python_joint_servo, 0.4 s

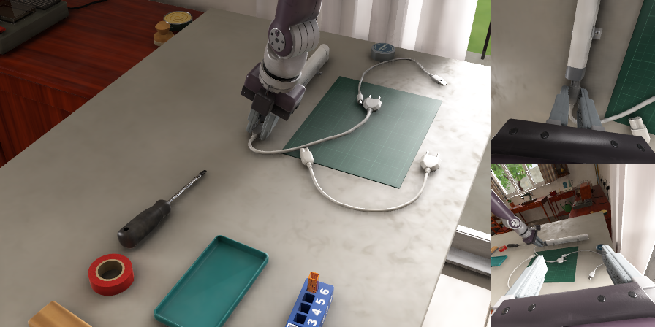R joints -2 9 84 80 -65 -70 -167, 399 15 243, 41 87 -29, 89 -45 -11, 94. L joints 51 58 37 77 157 11 -67, 344 518 21, 25 20 -95, -58 -75 -31, 18. Torso joints 837. Camera -562 689 674, 77 -12 -62, -17 -99 -1
right.servo_j([-0.038, 0.154, 1.471, 1.399, -1.130, -1.224, -2.919])
right.gripper.move(0.094)
left.servo_j([0.896, 1.006, 0.651, 1.338, 2.743, 0.184, -1.163])
left.gripper.move(0.018)
torso.move(0.837)

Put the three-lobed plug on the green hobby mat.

right.servo_j([-0.035, 0.157, 1.470, 1.397, -1.131, -1.223, -2.917])
left.servo_j([0.923, 0.978, 0.648, 1.370, 2.707, 0.186, -1.154])
left.gripper.move(0.000)
